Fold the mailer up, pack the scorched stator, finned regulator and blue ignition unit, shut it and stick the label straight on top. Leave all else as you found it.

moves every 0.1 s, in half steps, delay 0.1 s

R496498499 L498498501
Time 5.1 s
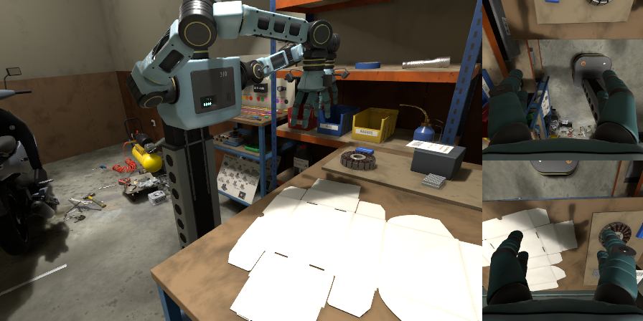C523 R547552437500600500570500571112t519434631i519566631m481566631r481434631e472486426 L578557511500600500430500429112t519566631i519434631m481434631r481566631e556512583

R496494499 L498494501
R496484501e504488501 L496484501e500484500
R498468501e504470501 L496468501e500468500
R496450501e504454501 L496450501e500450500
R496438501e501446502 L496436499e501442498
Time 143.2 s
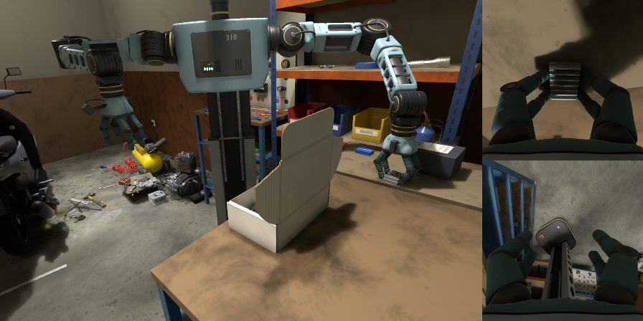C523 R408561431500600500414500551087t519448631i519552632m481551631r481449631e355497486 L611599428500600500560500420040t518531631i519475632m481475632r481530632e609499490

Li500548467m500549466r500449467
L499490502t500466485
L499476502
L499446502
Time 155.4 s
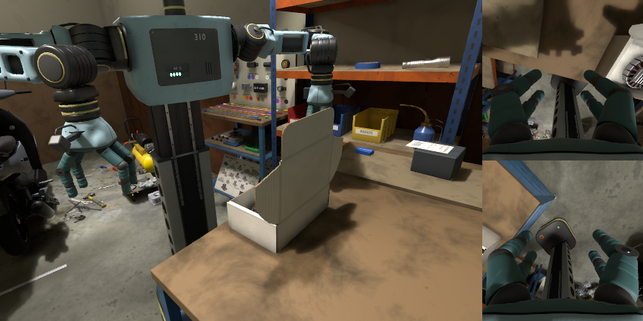C523 R426561362500600501400500497087t519448631i519552632m481551631r481449631e352497381 L555562442500600500453500412061t518539631i519461631m481462631r481538631e567499517

L538516549498498499500
L539516545500484500500
L542516542500466500500
L543518540500446500500
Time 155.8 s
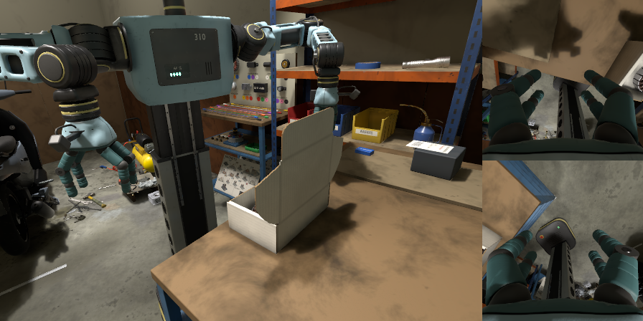C523 R426561363500600500400500497087t519448631i519552632m481551631r481449631e352497381 L562565449500600500455500411062t518539631i519461631m481461631r481539631e563490523

L542518542501430498500
L544518542501422498500
L544516542501418498500
L544516540500418500500
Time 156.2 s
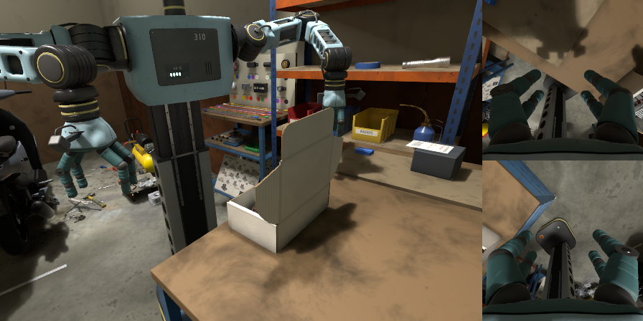C523 R426561362500600500400500497087t519448631i519552632m481551631r481449631e352497381 L570569456500600500490500401062t518539631i519461631m481461631r481539631e560484526

L543516540500418500500
L544514540500418500500
L544512540501418498500
L546510541501418498500
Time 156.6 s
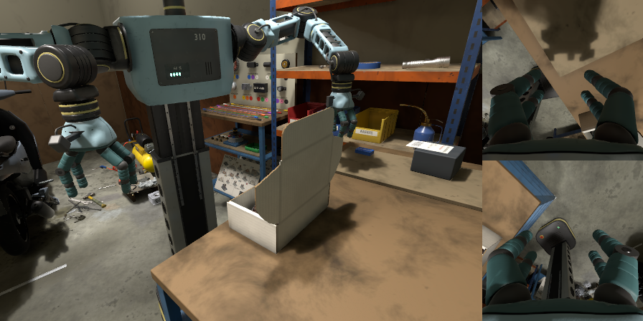C523 R426561362500600500400500497087t519448631i519552632m481551631r481449631e352497381 L578572462500600500538500407062t518539631i519461631m481461631r481539631e558481528

L547508539501418498500
L548506537500418500500e496502505
L549504537500420500500
L548502537500420500500
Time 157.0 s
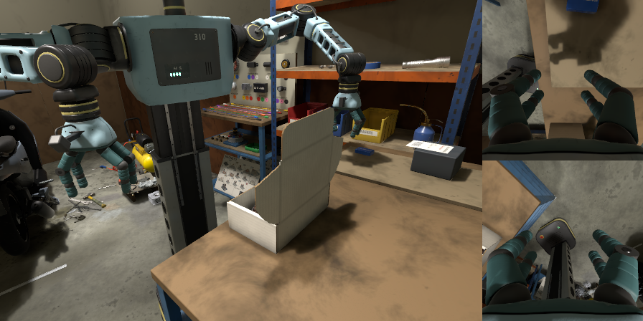C523 R426561363500600500400500497087t519448631i519552632m481551631r481449631e352497381 L586573469500600500577500436062t518539631i519461631m481461631r481539631e557480528

L549502537501418498500
L550500536501418498500
L550500536501418498500
L550500536500418500500
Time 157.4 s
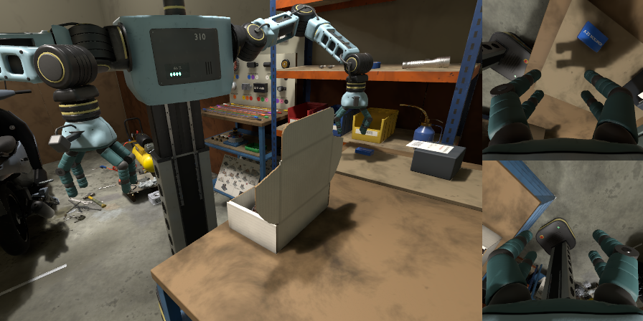C523 R426561363500600500400500497087t519448631i519552632m481551631r481449631e352497381 L595574475500600500598500479062t518539631i519461631m481461631r481539631e557480529

L548500535500418500500
L548504535501420498500
L549508533501420498500
L545520532501420498500
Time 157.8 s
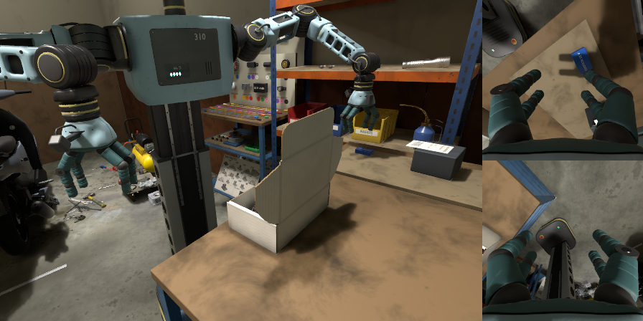C523 R426561363500600500400500497087t519448631i519552632m481551631r481449631e352497381 L602574480499600500598501522062t518539631i519461631m481461631r481539631e557480528

L538530528500424500500
L525544520500446500500
L515552513
L505558506
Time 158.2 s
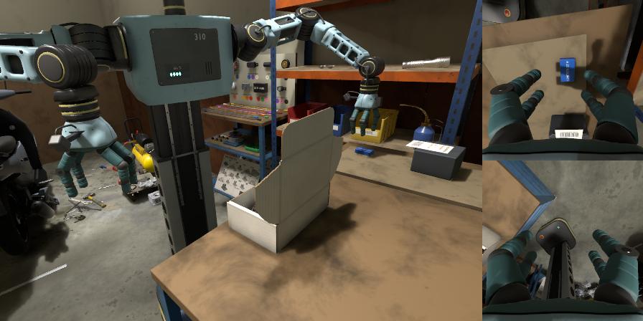C523 R426561363500600500400500497087t519448631i519552632m481551631r481449631e352497381 L610579485499600500575501566062t518539631i519461631m481461631r481539631e560484526

L499556502
L498538501
hold
L498504501
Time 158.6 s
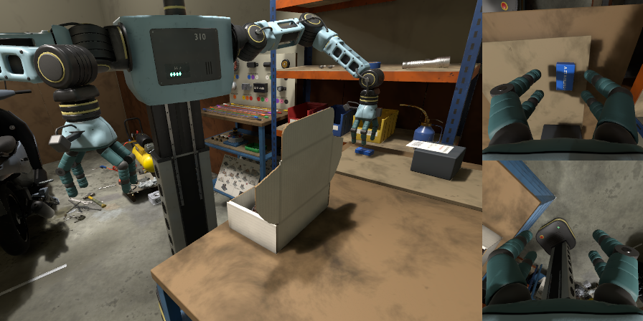C523 R426561363500600500400500497087t519448631i519552632m481551631r481449631e352497381 L611588486499600500573501569062t518539631i519461631m481461631r481539631e562489524

hold
hold
L503518503501504498500
L507538504501508498500
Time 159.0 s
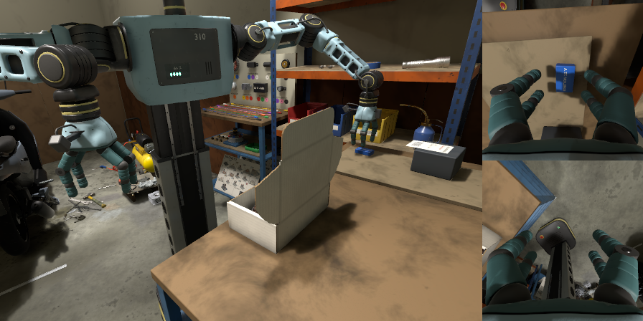C523 R426561363500600500400500497087t519448631i519552632m481551631r481449631e352497381 L611589486500600500573500568062t518539631i519461631m481461631r481539631e562489524

L507552504500508500500
L501554502500506500500
L499538502
hold
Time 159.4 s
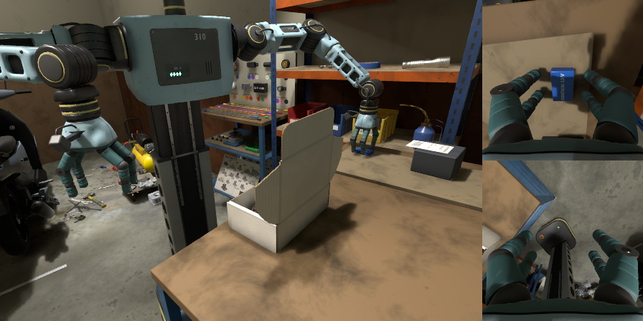C523 R426561363500600500400500497087t519448631i519552632m481551631r481449631e352497381 L613598487500600500576500565062t518539631i519461631m481461631r481539631e564494522

hold
hold
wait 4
L500498500m500500499
hold
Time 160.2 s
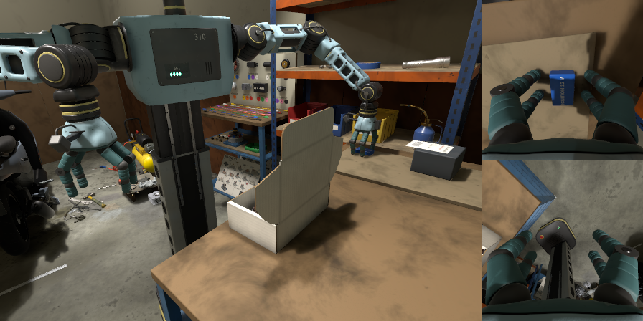C523 R426561363500600500400500497087t519448631i519552632m481551631r481449631e352497381 L612599487500600500576500565062t518539631i519461631m481461631r481539631e565495522

hold
hold
Lm500500501
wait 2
Lt500488500i500512500m500512500r500488500
hold
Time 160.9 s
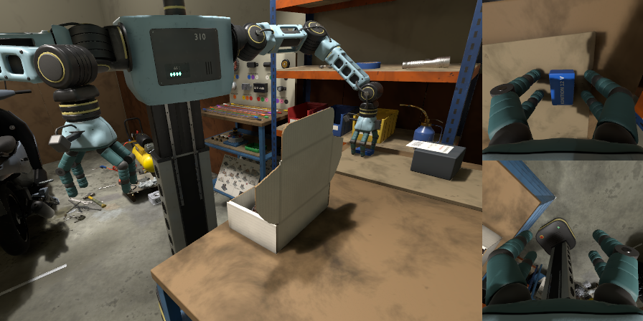C523 R426561363500600500400500497087t519448631i519552632m481551631r481449631e352497381 L613599487500600500576500565062t518539631i519461631m481461631r481539631e565496522

Lt500488500i500512500m500512500r500488500
Lt500488500i500512500m500513500r500487500
Lt500488500i500513500m500513500r500487500
Lt500497500i500506500m500507500r500495500
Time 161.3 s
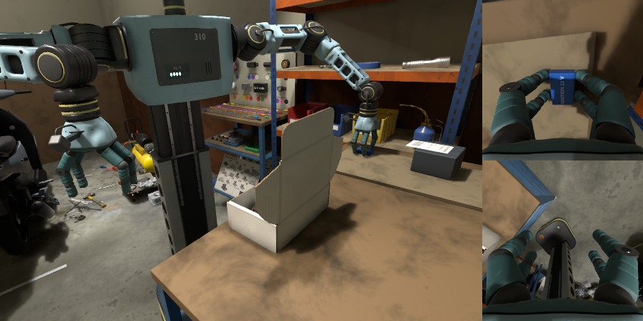C523 R426561363500600500400500497087t519448631i519552632m481551631r481449631e352497381 L613599486500600500576500565033t518523632i519474632m481474632r481524632e565496522

Lt500487495i500523492m500521492r500480492
Lt500474487i500541477m500540478r500461478
Lt500465479i500551462m500550464r500451463
Li500550463m500549465r500452464
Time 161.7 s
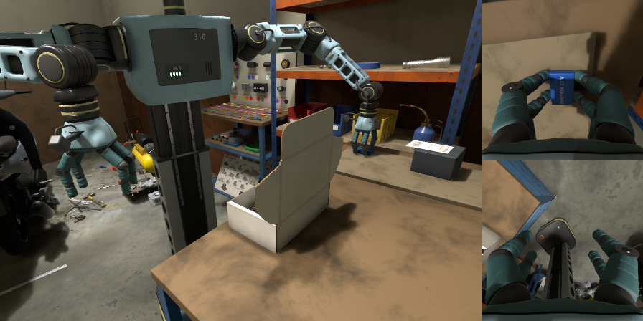C523 R426561362500600500400500497087t519448631i519552632m481551631r481449631e352497381 L613599486500600500576500565029t518521631i519476632m481476632r481522631e565496522

L498492501t500467481r500453465
L498478501i500549464
L498446501
L498410501
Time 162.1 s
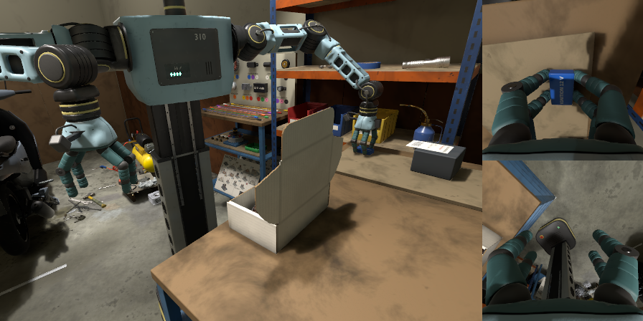C523 R426561363500600500400500497087t519448631i519552632m481551631r481449631e352497381 L613598487500600500576500565029t518521630i519476632m481477632r481521631e564495522

L485386494e473440529
L466382480
L440402464500506500500
L414438445499518502500
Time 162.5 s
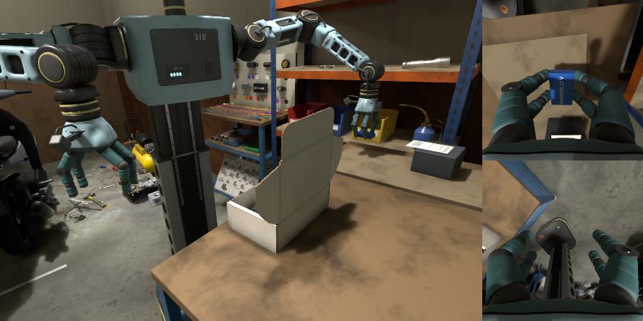C523 R426561363500600500400500497087t519448631i519552632m481551631r481449631e352497381 L610579485501600500576499565029t518521630i519476632m481476632r481521631e560485526

L395468432499532502500
L385488424499546502500
L384496420499554502500
L387498415499560502500
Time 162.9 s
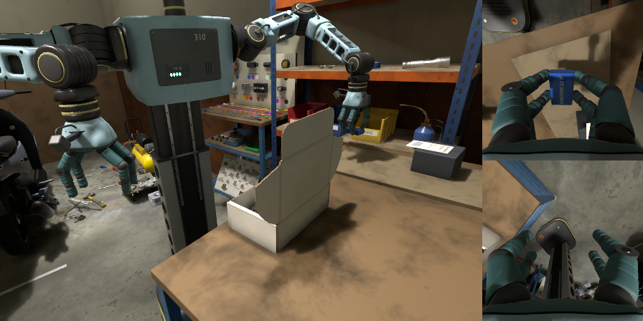C523 R426561362500600500400500497087t519448631i519552632m481551631r481449631e352497380 L593574473501600500587499550029t518521630i519476632m481476632r481521631e557479528

L393500410499562502500
L399500404499562502500
L407500400499560502500
L410500396499560502500
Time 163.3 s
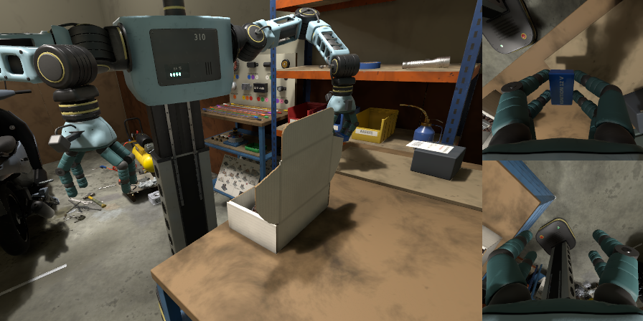C523 R426561362500600500400500497087t519448631i519552632m481551631r481449631e352497381 L575574458501600501599499516029t518521630i519476632m481476632r481521631e560483525

L410500396498560501500t500468482i500550463m500549464
L410498396498560499500
L410498396498560499500e525626414
L410498396498560499500e516620396
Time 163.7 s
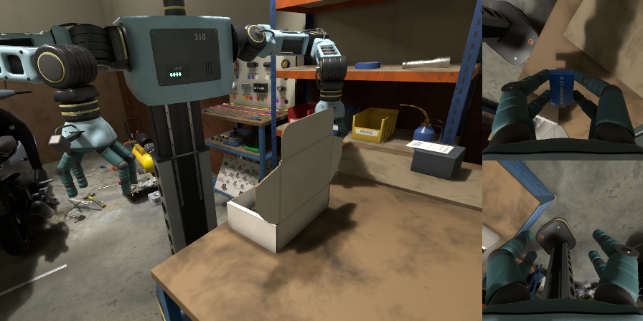C523 R426561362500600500400500497087t519448631i519552632m481551631r481449631e352497381 L562574442500600500599500485029t518521630i519476632m481477632r481521631e567501516

L410498394500560500500e508606381
L410498394500560500500e496594372
L410498394500556500500
L410500396498546501500
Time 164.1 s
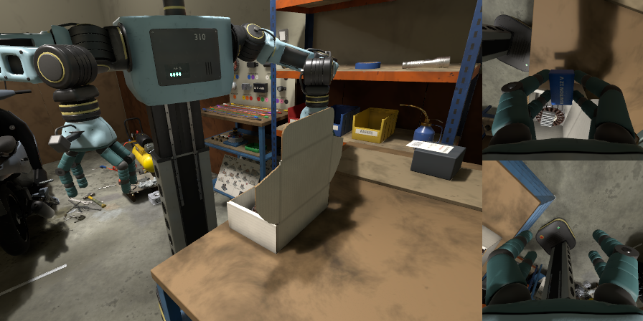C523 R426561362500600500400500497087t519448631i519552632m481551631r481449631e352497381 L545574422500600501585500447029t518521630i519476632m481477632r481521631e569521497

L416514404498532501500
L428540420498518499500
L448548443
L471536471
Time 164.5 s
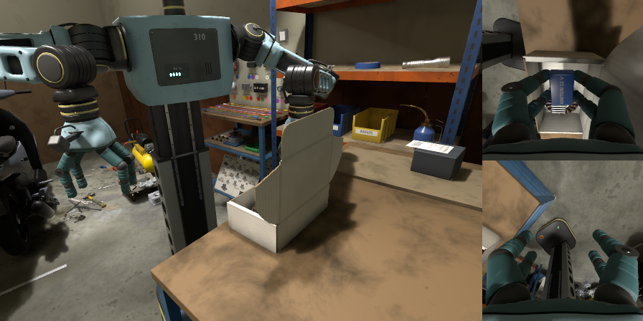C523 R426561362500600500400500497087t519448631i519552632m481551631r481449631e352497381 L533576407500600501574500433029t518521630i519476632m481477632r481521631e564531476

hold
hold
Lt500468483
hold
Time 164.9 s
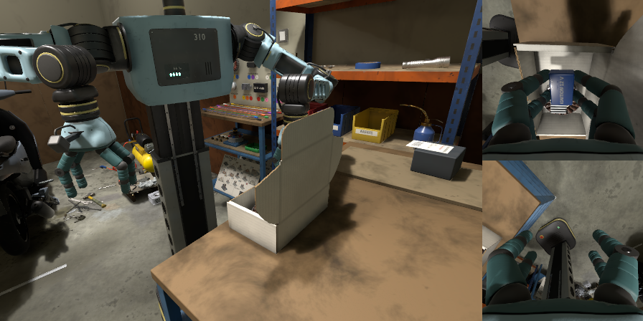C523 R426561362500600500400500497087t519448631i519552632m481551631r481449631e352497381 L529581403501600500574500432029t518521630i519476632m481477632r481521631e562534472

L499498502
hold
L499518502
L499552502499502502500
L499584502
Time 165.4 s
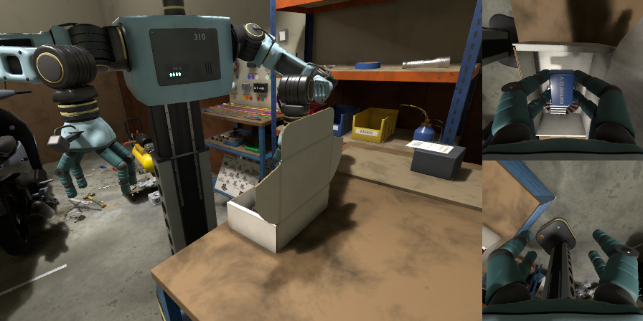C523 R426561362500600500400500497087t519448631i519552632m481551631r481449631e352497381 L529582403501600500574500432029t518521630i519476632m481477632r481521631e561534472

L499600502
L501590502
L501566504
L499538504
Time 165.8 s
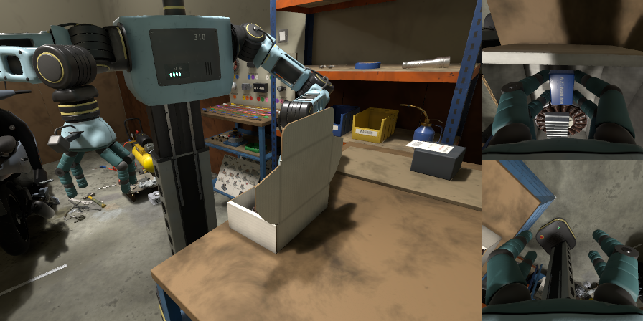C523 R426561362500600500400500497087t519448631i519552632m481551631r481449631e352497381 L529598403500600501573501432029t518521630i519476632m481477632r481521631e559538473

hold
hold
hold
hold
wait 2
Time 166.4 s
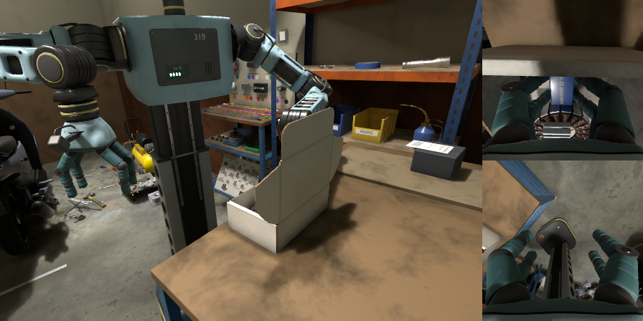C523 R426561362500600500400500497087t519448631i519552632m481551631r481449631e352497381 L529601403500600500573500432029t518521630i519476632m481477632r481521631e558539474

L501498502t500469484i500550462
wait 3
Rt500512500i500490500m500489500r500511500 Lt500483494i500530486m500529487r500472487
Lt500499500i500499500m500499500r500499500
Rt500512500i500490500m500489500r500511500 Lt500502500i500498500m500498500r500502500
Rt500512500i500490500m500489500r500511500 Lt500504500i500496500m500496500r500504500
Rt500512500i500490500m500489500r500511500 Lt500507500i500495500m500494500r500508500
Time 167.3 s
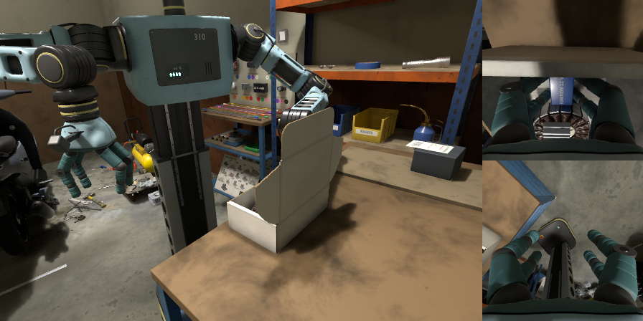C523 R426561362500600500400500497067t519460631i519543632m481542632r481458631e352497381 L529601403500600500573500432033t518523630i519474632m481474632r481523631e558539474

Rt500512500i500489500m500488500r500512500 Lt500508500i500495499m500495499r500508499
Rt500512500i500489500m500488500r500512500 Lt500504501i500497500r500505500
Rt500511500i500488500m500487500r500513500 Lm500499500
Rt500505500i500487500m500492500r500511500
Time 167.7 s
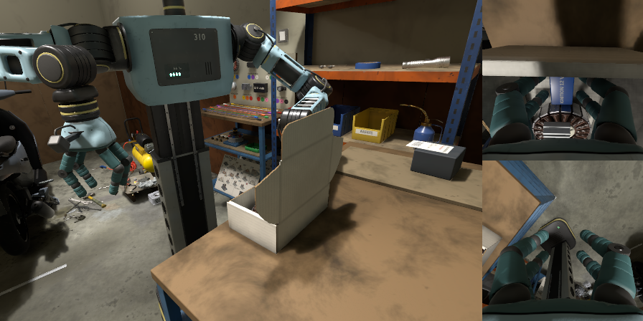C523 R426561362500600500400500497045t519473631i519533632m481531632r481469632e352497381 L529601403500600500573500432045t518530630i519469631m481469631r481530631e558539474

Rt500504499i500493499m500493499r500506499 Lm500501500
Rt500502500i500493499r500504499
Rt500505499i500494498m500493498r500506498 Lr500499500
R500498500t500499500i500499500m500499500r500501500 L499494502
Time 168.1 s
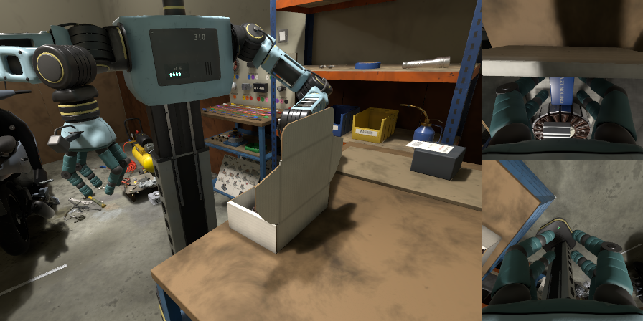C523 R426561362500600500400500497023t519481631i519521631m481520631r481481631e352497381 L529601403500600500573500432045t518530631i519469632m481469631r481531631e558539474

R504498495t500499500i500499500 L501482502
R524494490509506497500m500501501 L498454501
R560486493526516491500 L491414495
R594480492541528487500 L491386502
